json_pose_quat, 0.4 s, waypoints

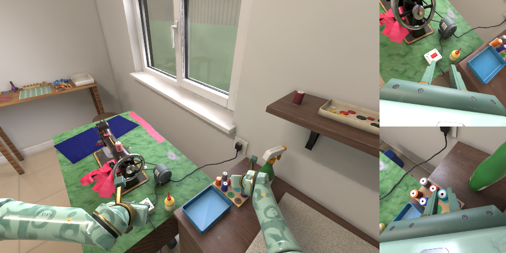R 644 -28 874, 63 18 -75, 27 -96 -1, 23. L 378 283 946, 66 14 -74, 21 -98 -1, 34. Base. Head 18 34. Camera 125 28 1476, 79 26 -56, 31 -95 0
{"right": {"position": [0.644, -0.028, 0.874], "rotation": [0.050, -0.927, -0.125, -0.349], "gripper": 0.023}, "left": {"position": [0.378, 0.283, 0.946], "rotation": [0.041, -0.928, -0.096, -0.358], "gripper": 0.034}, "base": [0.000, 0.000, 0.000], "head": [0.314, 0.594]}

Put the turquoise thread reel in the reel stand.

{"right": {"position": [0.643, -0.027, 0.870], "gripper": 0.017}, "left": {"position": [0.377, 0.283, 0.946]}, "head": [0.314, 0.596]}
